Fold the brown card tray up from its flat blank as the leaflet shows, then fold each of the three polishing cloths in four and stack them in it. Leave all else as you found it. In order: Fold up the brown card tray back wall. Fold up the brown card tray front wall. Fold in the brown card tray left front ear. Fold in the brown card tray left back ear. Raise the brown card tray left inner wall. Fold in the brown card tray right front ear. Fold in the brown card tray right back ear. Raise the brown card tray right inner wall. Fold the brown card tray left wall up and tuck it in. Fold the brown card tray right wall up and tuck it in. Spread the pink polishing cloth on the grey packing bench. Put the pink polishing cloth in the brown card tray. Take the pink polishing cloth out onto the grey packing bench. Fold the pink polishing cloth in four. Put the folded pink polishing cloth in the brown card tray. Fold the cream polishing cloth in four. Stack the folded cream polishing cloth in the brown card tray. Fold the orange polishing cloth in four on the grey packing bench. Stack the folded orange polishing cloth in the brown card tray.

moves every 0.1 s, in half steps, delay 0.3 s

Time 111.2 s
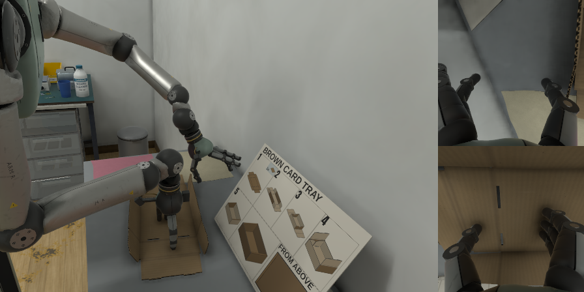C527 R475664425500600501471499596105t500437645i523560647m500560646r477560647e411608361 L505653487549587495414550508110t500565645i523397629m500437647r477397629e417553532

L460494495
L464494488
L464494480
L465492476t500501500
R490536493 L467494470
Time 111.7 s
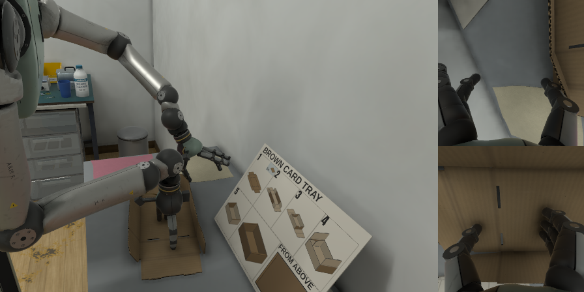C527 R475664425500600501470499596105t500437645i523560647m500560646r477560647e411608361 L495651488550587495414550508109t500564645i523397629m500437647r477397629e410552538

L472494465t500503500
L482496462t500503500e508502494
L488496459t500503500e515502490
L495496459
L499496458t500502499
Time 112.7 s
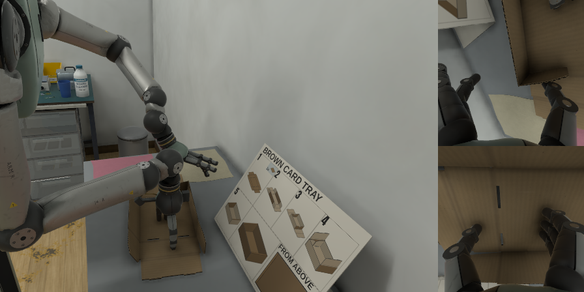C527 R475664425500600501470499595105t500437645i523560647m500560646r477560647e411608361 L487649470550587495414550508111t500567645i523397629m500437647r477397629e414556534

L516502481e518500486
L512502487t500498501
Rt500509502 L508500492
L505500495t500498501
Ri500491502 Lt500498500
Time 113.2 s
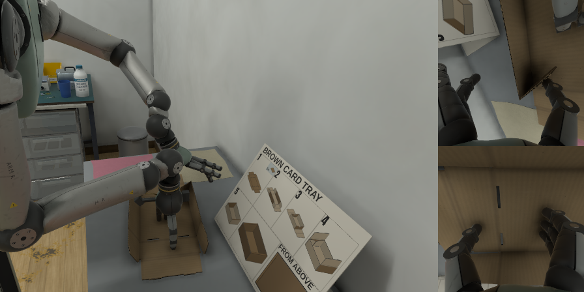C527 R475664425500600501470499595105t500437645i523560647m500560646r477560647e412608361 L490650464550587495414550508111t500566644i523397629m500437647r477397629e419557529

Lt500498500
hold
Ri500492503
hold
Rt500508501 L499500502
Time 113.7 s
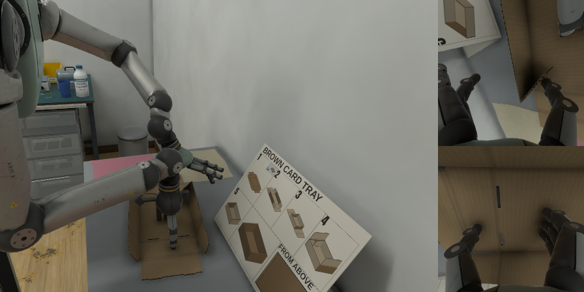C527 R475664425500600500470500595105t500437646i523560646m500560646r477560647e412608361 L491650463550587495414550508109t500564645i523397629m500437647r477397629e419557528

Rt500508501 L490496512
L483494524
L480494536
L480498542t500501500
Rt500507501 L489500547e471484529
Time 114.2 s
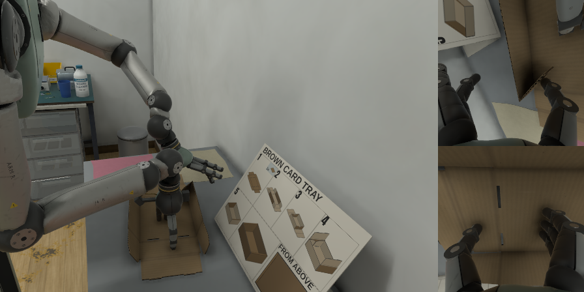C527 R475664425500600501470499595105t500438645i523561647m500560646r477560647e412608361 L490649465550587495414550508109t500564645i523397629m500437647r477397629e417556531

Ri500491502 L497502549e477482525
L506504545e480486519
L510504540500502500500t500498500m500502500e486490515
L505500533501510502500t500495500m500505500e490484514
L498498522501520504500t500491500m500509500
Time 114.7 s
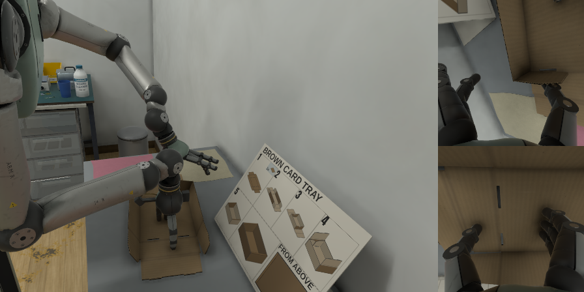C527 R475664425500600501470499595105t500437645i523560647m500560646r477560647e411608361 L486649477550587495414550508109t500564645i523397629m500437647r477397629e410553538

Rt500508502r500501500 L495496519503524505500t500489500m500511500
L493498517503526505500t500491500m500510500
L495496519503526505500t500493500m500505500
Ri500492503 L493498519502524507500t500500501
L493496517502524507500t500496501i500503502m500515500r500503502
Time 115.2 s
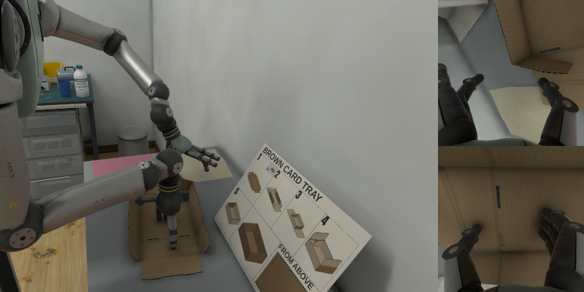C527 R475664425500600501470499595105t500437645i523560646m500560646r477560647e411608361 L487649485546588489415547521091t500556645i523397629m500447647r477397629e407548541

L493496517501524504500t500503500i500500501m500502500r500501500
Rt500509502 L495496519501526504500t500499499r500499499
L493498519503526505500t500497499i500498499m500496500
L484504519505524505500t500492499m500502498e505480504
L474510520507522506500t500490495m500507493e501482504
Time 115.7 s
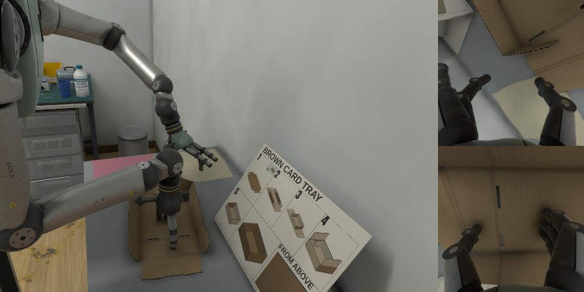C527 R475664425500600501470499595105t500437645i523560647m500560646r477561647e411608361 L484648490538590481420543541079t500553646i523399630m500457647r477399630e406544544

L471510521507522506500t500488491m500510489
Rt500509503 L471512523507524506500t500490490m500510486
L471512523507524506500t500491489m500510490
L469512521507522506500t500491490m500504494
L469512521507522506500t500492493m500504498
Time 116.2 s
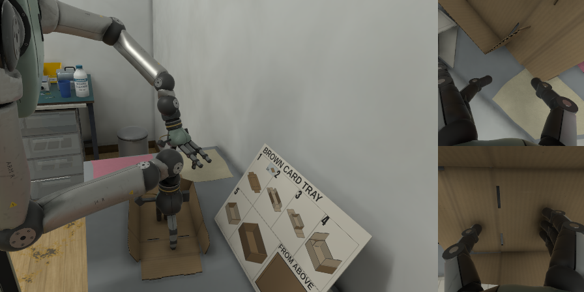C527 R475664425500600501470499595105t500437645i523560647m500560646r477561647e411608361 L478650496529593477429537560061t500542640i523397629m500463639r477397628e405540545

Rt500509502 L469512521507524506500t500494500i500501501m500506498r500502502
L471510521507522506500t500495504i500504503m500515494r500506505
L471512521507522506500t500506504i500500499m500501500r500500501
Ri500493502 L471512521507522506500t500504499i500499499
L471512521507522506500t500500497
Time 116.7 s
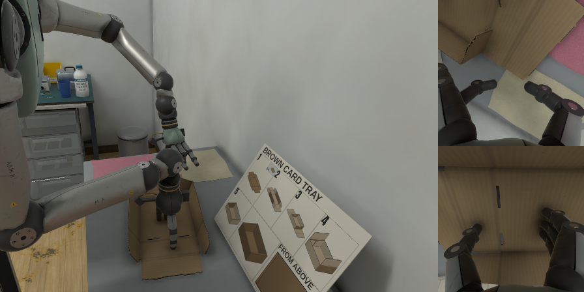C527 R475664425500600501470499595105t500437645i523560647m500560646r477561647e412608361 L470653502519595477443530576039t500530629i523398629m500473630r477398629e404538546

L469512521507524506500
Rt500509501 L472512519507524506500
L485520508511522505500e526496489
Rt500508501 L497528495515522506500
L503532488517522507500
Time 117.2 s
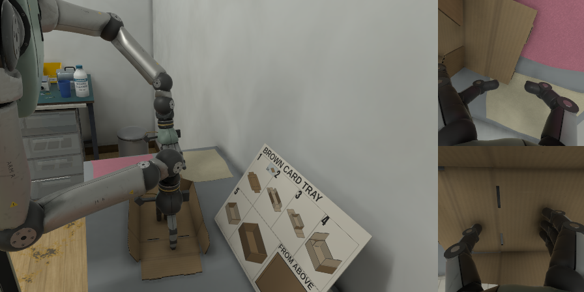C527 R475664425500600500470500595105t500437645i523560646m500560646r477561647e412608361 L461656508510597480459522589040t500530629i523397629m500473630r477398629e403537546

L504532487517522505500
L505524483
Rr500499500 L504514476504504501500
L505510474
L507510475
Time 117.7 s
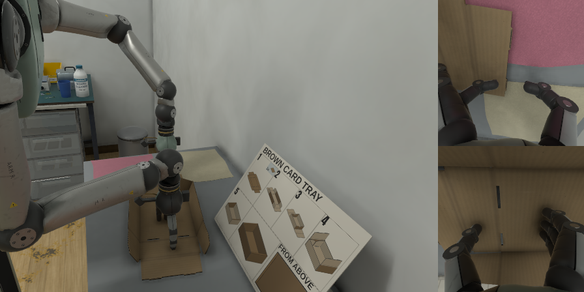C527 R475664425500600501470499595105t500437645i523560646m500561646r477561647e411608361 L461664507502600491478509597039t500530629i523397629m500472630r477398629e414540540

Ri500493503 L504506485
hold
hold
Rt500508502 L501500498
hold
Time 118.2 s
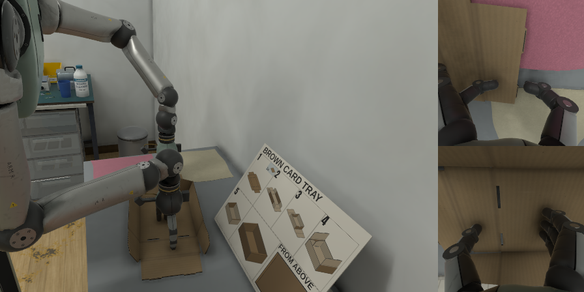C527 R475664425500600501470499595105t500438645i523561646m500561646r477560647e411608361 L462667502502600492478508597039t500530629i523397629m500472630r477398629e417542537

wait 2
L499502498
L497506497496500499500
L497508497
L499508496498500499500
L502506494
Ri500493502 L502504494
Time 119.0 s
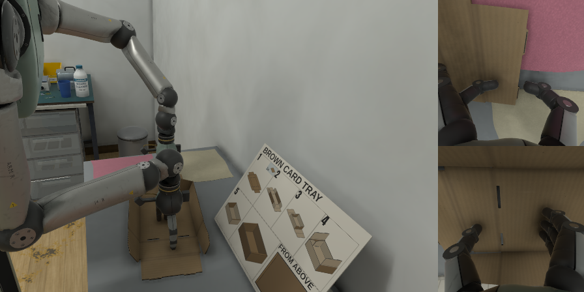C527 R475664425500600501470499595105t500438645i523561647m500560646r477560647e411608361 L461668502502599490478510597039t500530629i523397629m500472630r477398629e416543538

L502502494
L500502492
L500502492
L503502490
L503502490m500499501
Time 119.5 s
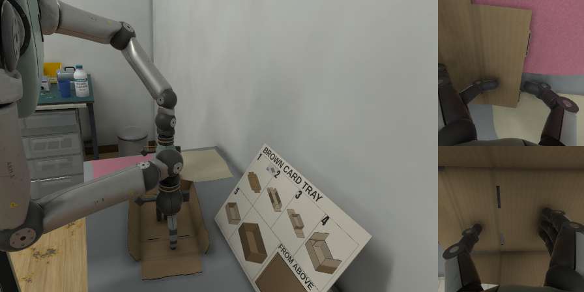C527 R475664425500600501470499595105t500437645i523560647m500560646r477560647e411608361 L461668501502599490478510597039t500529629i523397629m500472630r477398629e416543537

L502500492t500501501
L500500494
L502500492
hold
hold
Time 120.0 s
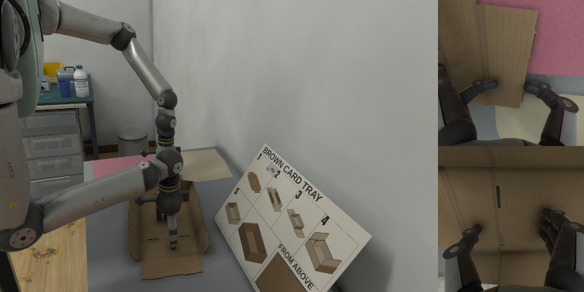C527 R475664425500600501470499595105t500437645i523560646m500560646r477560647e411608361 L462668500502599490478510597040t500530629i523397629m500472631r477398629e417544537

Lt500499500
hold
Lt500498500
L500502494
L500502492m500501499
L503502490t500497500
Rt500509502
L501500490
Lt500496500
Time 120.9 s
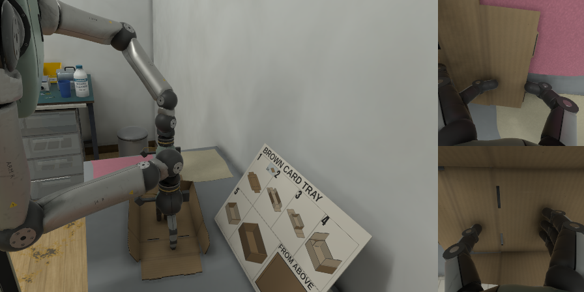C527 R475664425500600501470499595105t500437645i523560646m500560646r477560647e411608361 L462668499502600491478510597041t500531629i523397629m500472630r477398629e417544536

L502496492
L502494492
Rm500500501 L501492490t500495499
L501490490
L503490490t500494498
Ri500494502 Lr500500501
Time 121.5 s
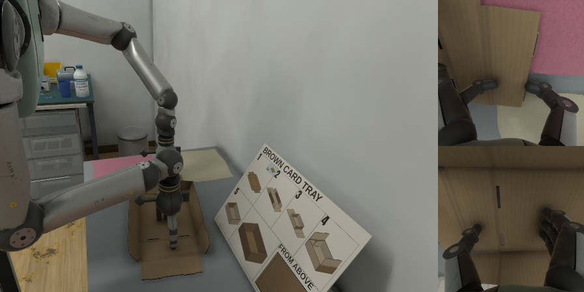C527 R475664425500600501470499595105t500437645i523560646m500560647r477560647e411608361 L462667499502600491478510597041t500532630i523397629m500472630r477398629e417543537

Lt500493497
Rm500501500 Lr500499500
Lt500492497
hold
L502498486t500492497
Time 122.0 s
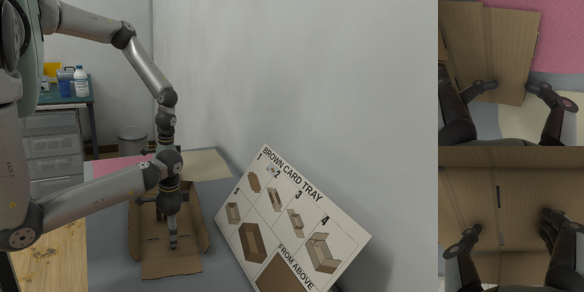C527 R475664425500600501470499595105t500437645i523560647m500560647r477560647e411608361 L462666499502600491478510597041t500532630i523397629m500472630r477398630e417543537

L502494484
L503492482
L503488482
L503486480t500491496
L504482478t500490496r500499499
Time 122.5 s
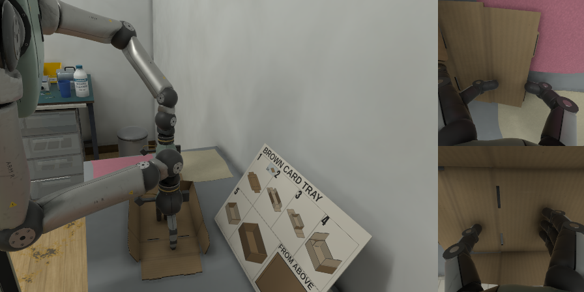C527 R475664425500600501470499595105t500437645i523560647m500560647r477560647e411608361 L462666499502600491478510597041t500531630i523397629m500472630r477398630e417542537

L504482478
L504482478
L504484478t500489496
L504486478
L503492482t500490497
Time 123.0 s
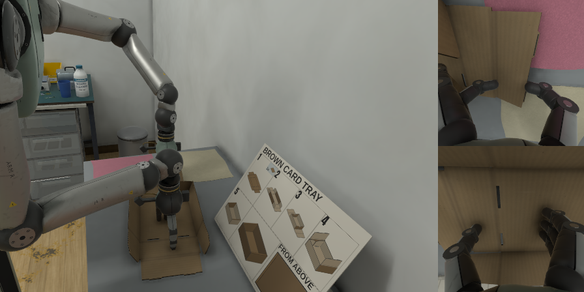C527 R475664425500600501470499595105t500437645i523560647m500560647r477560647e411608361 L462662497502600491478509597041t500531629i523397629m500472630r477398629e417540538

L502498484t500491498
Lt500492499
Ri500495502
Rm500501499 L502502486t500493500
L503498482
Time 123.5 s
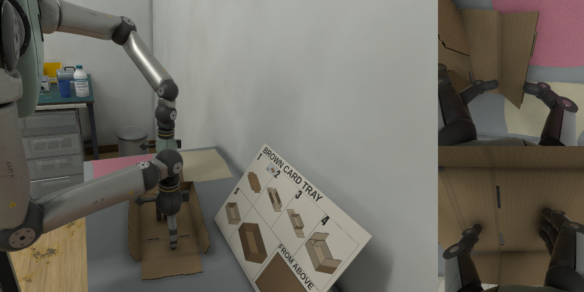C527 R475664425500600501470499595105t500437645i523560647m500560647r477560647e411608361 L462659496502600491478509597038t500528627i523397629m500472630r477398629e417539538

L504496478t500493500r500500501
L504494476t500493500
Rm500500501 L505494474t500493500
Rm500499501 L505494474t500494500r500501501
L504494476t500494501r500502501
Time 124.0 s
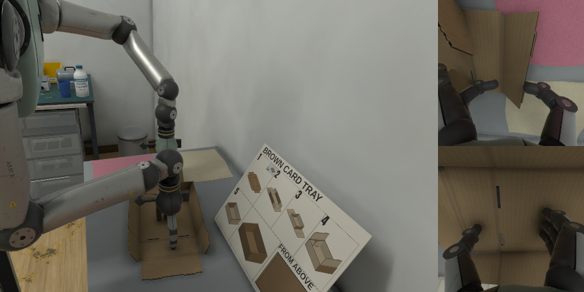C527 R475664425500600501470499595106t500437645i523560646m500561646r477560647e411608361 L463657494502600491478509597038t500528628i523397629m500472630r477398630e418538538

Rm500499500 L504496476t500495501r500501501
L503496480t500496501r500497497
L502500484t500498502
Rm500499500 Lt500500502r500497497
L500504494t500501502r500497497
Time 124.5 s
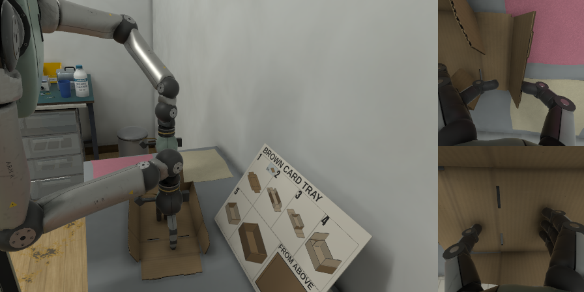C527 R475664425500600501470499595106t500437645i523560646m500561647r477560647e411608361 L464655491503600491478510597035t500525628i523397629m500472630r477400631e419537537

Rt500509502 Lt500502502
Lt500502501
L502502494t500502501r500497497
L503500488t500502500
L505496481t500502500
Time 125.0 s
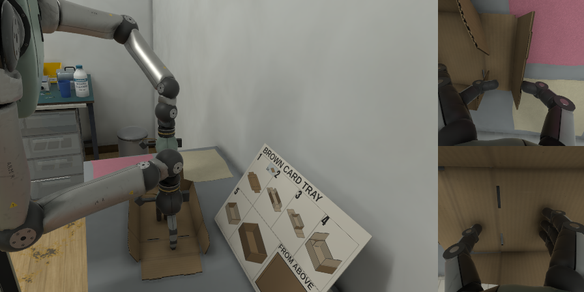C527 R475664425500600501470499595105t500438645i523561646m500561646r477560647e411608361 L464655490502599490478510597037t500527630i523397629m500472630r477399631e419538537

L504494476
L506496472t500501499
L506498471t500500499
L506500471t500499499
L506502472
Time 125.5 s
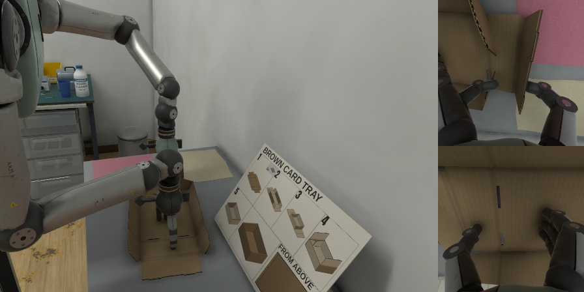C527 R475664425500600501470499595105t500438645i523561646m500561646r477560647e411608361 L465654485503599490478510597041t500531630i523397629m500472630r477399631e421538535

L506502472t500498499
L505504474t500497499
Rm500499500 L506508477
L506508479
Rm500498501 L505506481t500496499
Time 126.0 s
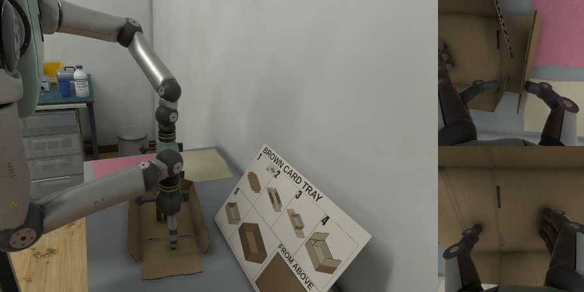C527 R475664425500600501470499595105t500438645i523561646m500561646r477560647e411608361 L466655479502599490478510597041t500532629i523397629m500472630r477399631e424540531

Rm500499501
Lt500496499
hold
hold
L496492513
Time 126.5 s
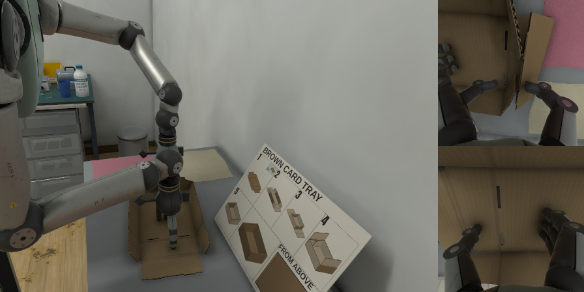C527 R475664425500600501470499595105t500438645i523561647m500561647r477560647e411608361 L467656476502599490478510597039t500530629i523397629m500472630r477399631e426541529

L492484529e483480522
L488482542492502500500e465478538
L487484546484502498500e447484548
L485488548480500497500t500499500e439488549
Ri500494502 L485490546481500495500
